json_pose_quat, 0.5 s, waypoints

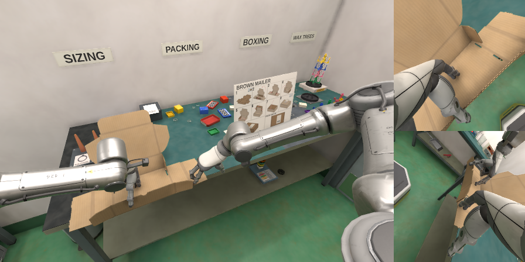R 546 -262 861, 16 -12 -98, 18 98 -9, 104, tips 9 -10 133, 26 112 135, 7 112 135, -11 43 71. L 580 29 860, -37 7 -93, -91 15 37, 102, tips 9 6 133, 25 -113 135, 7 -112 135, -11 -44 72. Base. Head -23 37. Camera 131 -34 1444, 74 -31 -60, -39 -92 0
{"right": {"position": [0.546, -0.262, 0.861], "rotation": [0.085, 0.086, 0.991, -0.052], "gripper": 0.104, "thumb": [0.009, -0.010, 0.133], "index": [0.026, 0.112, 0.135], "middle": [0.007, 0.112, 0.135], "ring": [-0.011, 0.043, 0.071]}, "left": {"position": [0.580, 0.029, 0.860], "rotation": [0.119, 0.633, -0.750, -0.148], "gripper": 0.102, "thumb": [0.009, 0.006, 0.133], "index": [0.025, -0.113, 0.135], "middle": [0.007, -0.112, 0.135], "ring": [-0.011, -0.044, 0.072]}, "base": [0.000, 0.000, 0.000], "head": [-0.396, 0.645]}

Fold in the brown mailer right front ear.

{"right": {"position": [0.506, -0.236, 0.839], "rotation": [0.141, 0.067, 0.988, 0.007], "ring": [-0.011, 0.043, 0.072]}, "left": {"position": [0.577, 0.030, 0.847], "rotation": [0.140, 0.627, -0.748, -0.166], "gripper": 0.104, "index": [0.025, -0.112, 0.135], "middle": [0.010, -0.134, 0.131]}}
